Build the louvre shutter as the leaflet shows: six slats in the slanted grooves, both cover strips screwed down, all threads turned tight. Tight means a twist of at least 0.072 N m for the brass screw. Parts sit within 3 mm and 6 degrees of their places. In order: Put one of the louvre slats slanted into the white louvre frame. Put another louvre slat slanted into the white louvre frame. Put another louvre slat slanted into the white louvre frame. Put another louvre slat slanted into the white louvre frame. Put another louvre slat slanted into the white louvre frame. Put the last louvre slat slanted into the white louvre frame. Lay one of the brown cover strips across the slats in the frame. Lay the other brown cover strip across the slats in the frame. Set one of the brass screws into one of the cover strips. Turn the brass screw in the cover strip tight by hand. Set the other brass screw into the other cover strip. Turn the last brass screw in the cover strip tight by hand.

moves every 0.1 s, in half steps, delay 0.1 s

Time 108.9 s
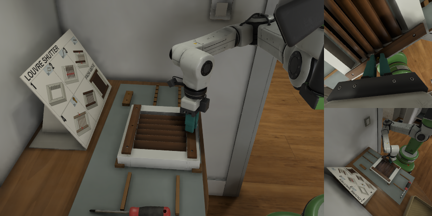C534 R528640425500600500530500596015e586572482

R502500499500386500500e496482500
R502500499500386500500
R500500500500386500500
R500500500500386500500
R500500500500386500500
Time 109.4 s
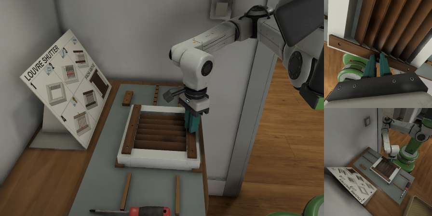C534 R528640425500600500440500580015e585567482

R500500500500386500500
R501500502500386500500e497484499
R500500500500386500500
R500500500500386500500
R500500500500386500500
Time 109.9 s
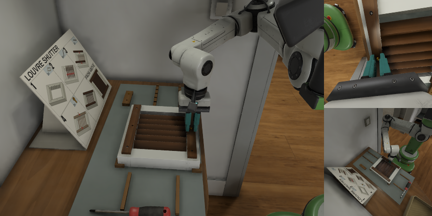C534 R528640425500600500402500479015e583560482

R501500502500386500500
R500500500500386500500e495490498
R498500501500386500500
R500500500500386500500
R500500500500390500500
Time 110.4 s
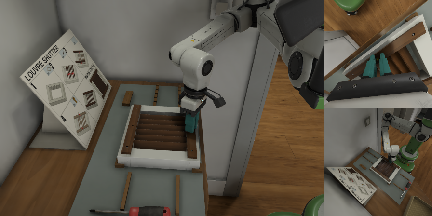C534 R528640425500600500469500405015e582556481

R499500498500408500500
R500500500500434500500
R500500500500464500500
hold
hold
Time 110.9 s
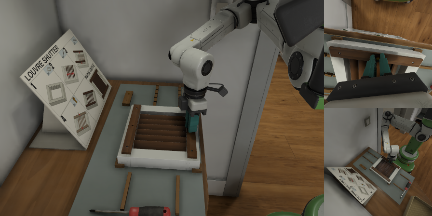C534 R528640425500600500529500404015e581553481

R500500500500500500485
hold
hold
hold
hold
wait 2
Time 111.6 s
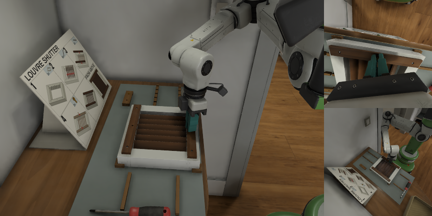C534 R528640425500600500530500405008e581553481

hold
R502500499500524500500
R502500499500550500500
R502500499500578500500e505518502
R502500499500600500500
R502500499500612500500
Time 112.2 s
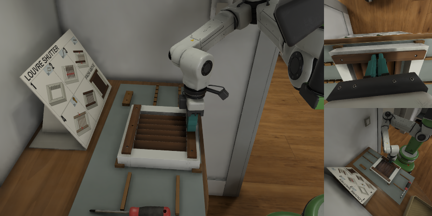C534 R528640425500600500488500401008e582556481

R502500499500616500500
R502500499500616500500
R501500497500616500500
R501500497500616500500e505522502
R499500498500614500500
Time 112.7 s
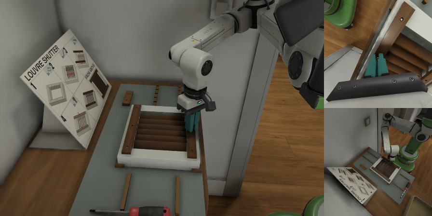C534 R528640425500600500408500460008e583560482

R500500500500614500500
R500500500500616500500
R500500500500616500500e508526503
R500500500500614500500
R499500498500614500500
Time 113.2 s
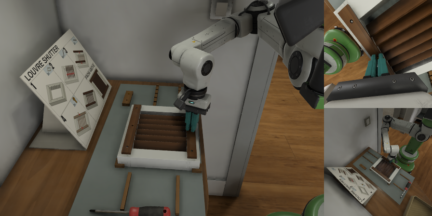C534 R528640425500600500420500559008e585566482

R500500500500614500500
R500500500500614500500e509528501
R500500500500614500500
R500500500500614500500
R500500500500614500500
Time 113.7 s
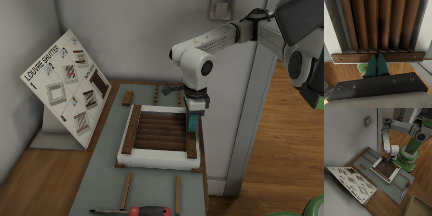C534 R528640425500600500511500599008e587572482

R500500500500614500500
R500500500500616500500e505532496
R500500500500614500500
R500500500500614500500
R500500500500614500500
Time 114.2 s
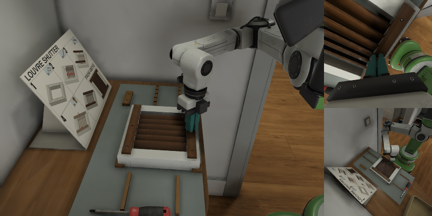C534 R528640425500600500591500541008e588579481

R500500500500610500500
R500500500500590500500
R500500500500566500500e505526496
R500500500500536500500
hold
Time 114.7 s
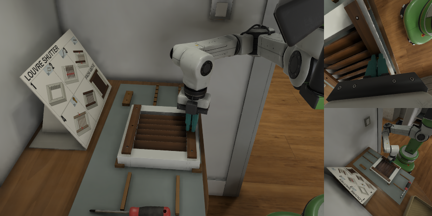C534 R528640425500600500593500463008e589586480

hold
R500500500500500500510
R500500500500500500507
hold
hold
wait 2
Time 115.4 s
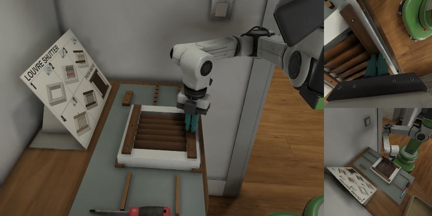C534 R528640425500600500592500461013e589586480

R500500500500498500500
R500500500500486500500
R500500500500468500500
R500500500500436500500
R500500500500406500500
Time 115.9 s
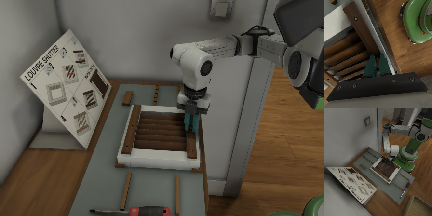C534 R528640425500600500596500471015e589585480

R502500499500392500500
R502500499500390500500
R500500500500388500500
R500500500500388500500e497478503
R500500500500388500500
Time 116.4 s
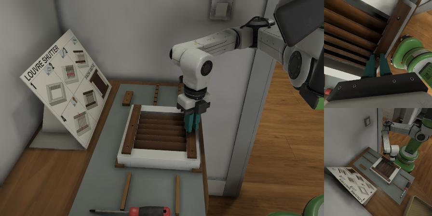C534 R528640425500600500573500568015e587575482

R500500500500388500500
R500500500500388500500
R502500499500388500500
R502500499500390500500
R500500500500390500500e496484500
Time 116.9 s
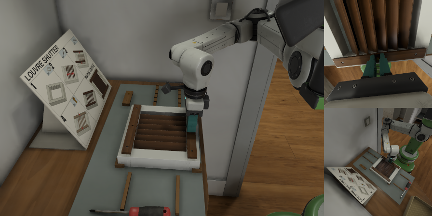C534 R528640425500600500490500599015e586569482

R500500500500388500500
R500500500500388500500
R500500500500388500500
R500500500500388500500
R500500500500388500500
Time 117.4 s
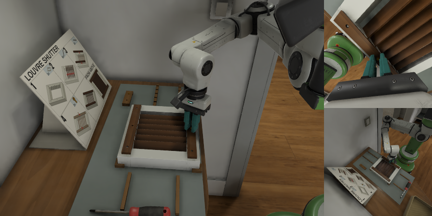C534 R528640425500600500410500544015e585564482

R501500502500388500500e497484499
R500500500500390500500
R500500500500390500500
R500500500500388500500
R500500500500388500500e497490499
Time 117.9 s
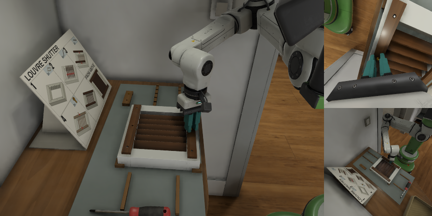C534 R528640425500600500421500438015e583557481

R500500500500388500500
R500500500500394500500
R500500500500420500500
R500500500500452500500
R500500500500478500500
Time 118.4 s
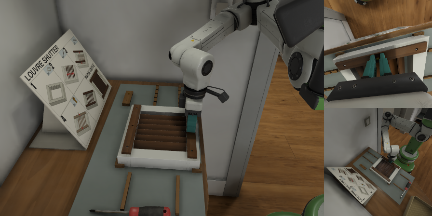C534 R528640425500600500496500400015e582555481

R500500500500492500500
hold
R500500500500500500485
hold
hold
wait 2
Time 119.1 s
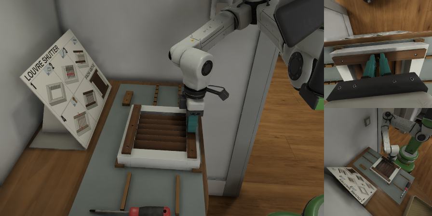C534 R528640425500600500503500400015e582554481

hold
hold
hold
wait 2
R500500500500514500500
R500500500500532500500
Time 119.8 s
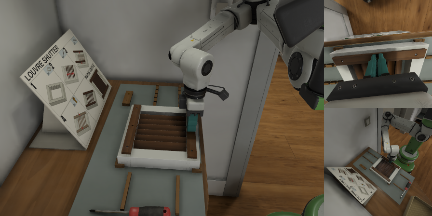C534 R528640425500600500499500400008e582554481

R500500500500564500500
R500500500500594500500e505520502
R500500500500608500500
R500500500500610500500
R500500500500610500500
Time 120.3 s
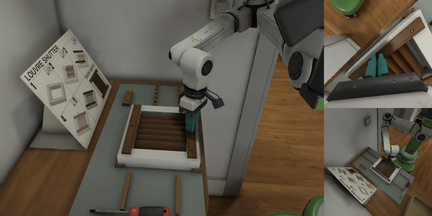C534 R528640425500600500427500431008e583558482

R500500500500610500500
R500500500500610500500
R500500500500612500500e504526500
R500500500500612500500
R500500500500610500500
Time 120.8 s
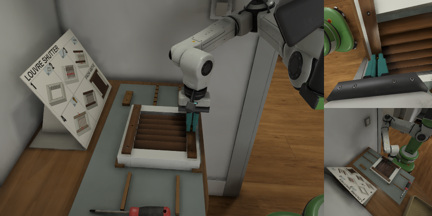C534 R528640425500600500403500525008e584563482

R500500500500610500500
R500500500500612500500
R500500500500612500500
R500500500500606500500e506526499
R500500500500578500500
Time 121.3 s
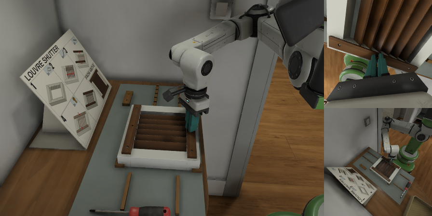C534 R528640425500600500469500595008e586568482

R500500500500548500500
R500500500500522500500
R500500500500508500500
hold
hold
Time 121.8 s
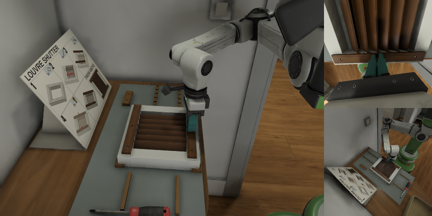C534 R528640425500600500491500600008e586570482

R500500500500514500500
R500500500500530500500
R500500500500538500500
R500500500500538500500
R500500500500538500500
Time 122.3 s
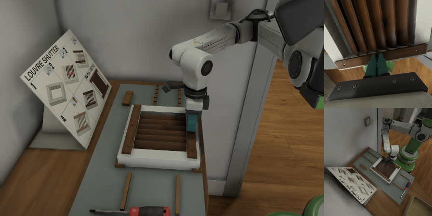C534 R528640425500600500512500599008e587571482

R500500500500538500500
R500500500500538500500
R500500500500536500500
R500500500500528500500
R500500500500518500500
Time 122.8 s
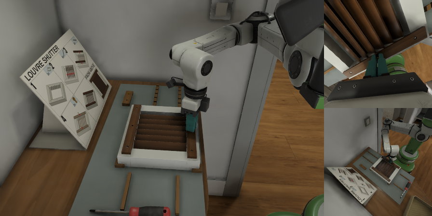C534 R528640425500600500544500590008e587573482

R500500500500514500500
R500500500500512500500
R500500500500512500500
R500500500500514500500
R500500500500514500500
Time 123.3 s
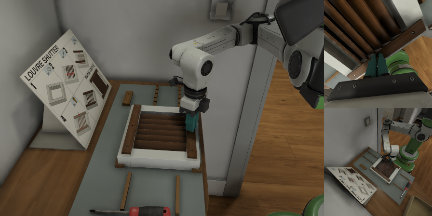C534 R528640425500600500556500583008e587574482

R500500500500512500500
R500500500500512500500
R500500500500514500500
R500500500500514500500
R500500500500512500500
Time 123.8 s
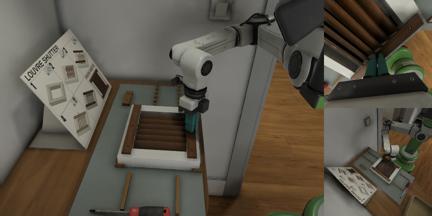C534 R528640425500600500565500576008e587574482

R500500500500512500500
R500500500500514500500
R500500500500496500500
hold
hold
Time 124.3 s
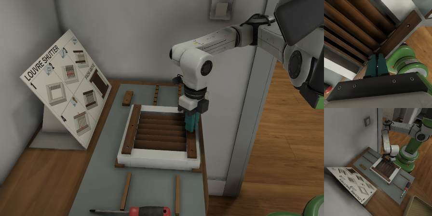C534 R528640425500600500568500574008e587574482

R500500500500500500500
hold
R500500500500500500510
R500500500500500500506
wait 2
R500498500
R502492499
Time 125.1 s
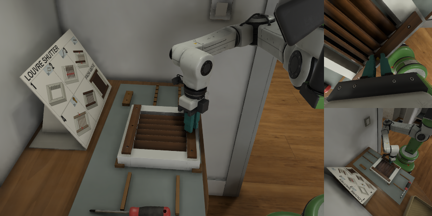C534 R528640425500600500567500574014e587574482

R501488497
hold
hold
R500500500500500500486
hold
hold
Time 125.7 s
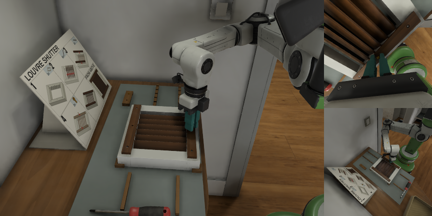C534 R528639425500600500567500574014e587574482

hold
hold
hold
hold
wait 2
R500506500
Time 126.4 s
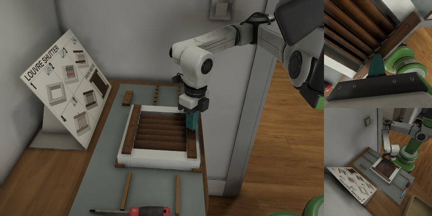C534 R528639425500600500567500574000e587574482

R500512500
R500514500
R500520500
R500524500
R500526500500502500500
R500528500499508498500
R500528500499512498500
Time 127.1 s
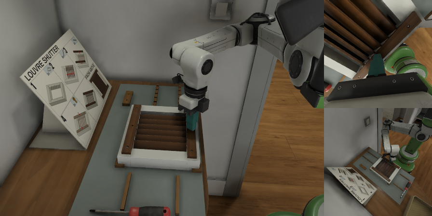C534 R528639425499600500568500573000e587574482

R500530500500514500500
R500530500500514500500
R500528500499516498500
R501528502499516498500
R500528500500516500500
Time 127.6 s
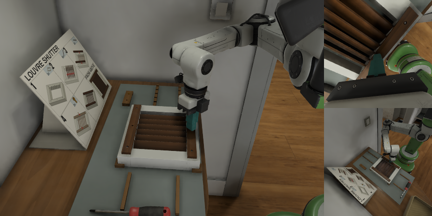C534 R528639425500600500577500564000e587575482

R500528500500516500500
R500530500499514498500
R501528502499514498500
R501528502500516500500
R503528501500516500500
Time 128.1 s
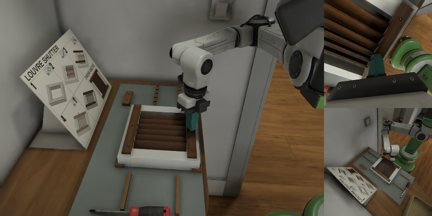C534 R528639425500600500584500554000e588576481

R503530501499516498500
R503530501501516497500
R503528501501516497500
R501530502499514498500
R500530500499514498500
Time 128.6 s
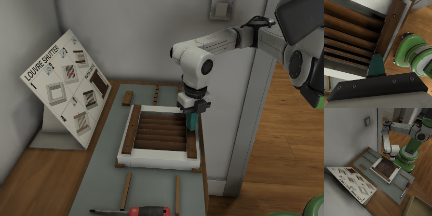C534 R528639425500600500591500542000e588577481

R501530502502516499500
R503528501502516499500
R503530501499516498500
R502530499499516498500
R502530499499516498500
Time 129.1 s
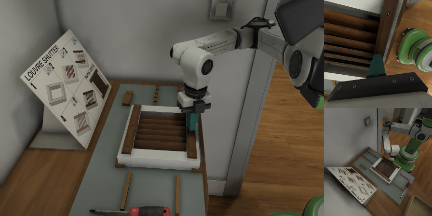C534 R528639425499600500595501530000e588578481

R501530502499514498500
R501530502499514498500
R501530502502516499500
R503528501502516499500
R502530499499516498500
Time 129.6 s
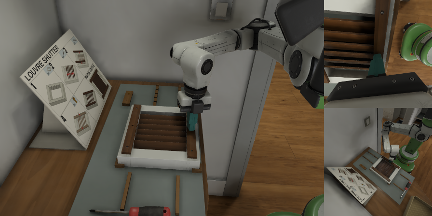C534 R528639425499600500598501519000e588579481

R502530499499514498500
hold
hold
hold
R501530502499506498500
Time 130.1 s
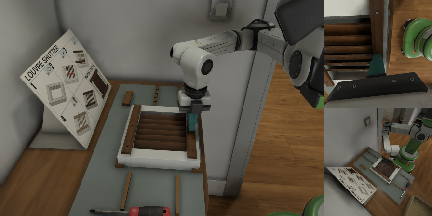C534 R528639425499600500599501510000e588580481

R501530502499514498500
R503530501499520498500
R502530499500520500500
R502530499500520500500
R502528499499520498500
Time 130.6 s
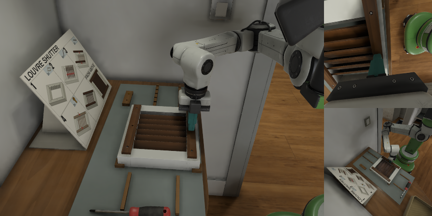C534 R528639425499600500600501495000e589581481

R503530501499516498500
R503530501499512498500
R503530501501508497500
R500530500501508497500
R500530500499508498500
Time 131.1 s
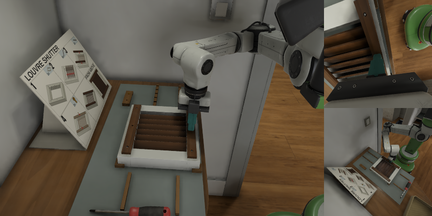C534 R528639424499600500599501485000e588582481

R501530502499508498500
R501530502499510498500
R500530500500516500500
R500530500500518500500
R501530502500520500500
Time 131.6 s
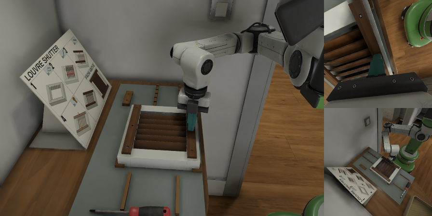C534 R528639424499600500597501476000e589582480

R501530502499520498500
R502530499499520498500
R502530499499514498500
hold
hold
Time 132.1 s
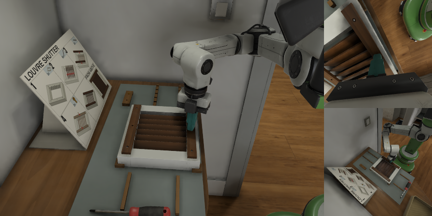C534 R528639425499600500593500462000e589584480

R500502500500500500516
hold
R502494499
R502486499501502497500
R500486500
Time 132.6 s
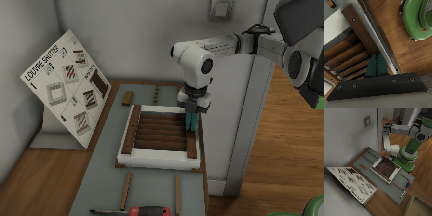C534 R528638425500600500592500462015e589583480

R500494500500500500500
hold
hold
hold
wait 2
R500500500500482500500
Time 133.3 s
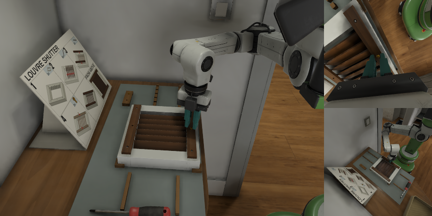C534 R528637425500600500592500462016e588582480

R500500500500460500500
R500502500500428500500
R500502500500402500500
R500500500500390500500
R500500500500386500500
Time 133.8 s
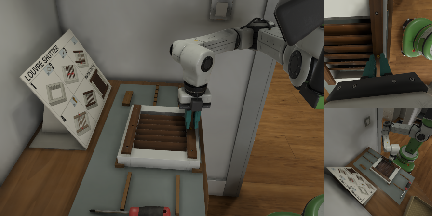C534 R528637425500600500596500529016e588577481

R500500500500386500500e496482502
R500500500500390500500
R500500500500414500500
R500500500500444500500
R500508500500472500500
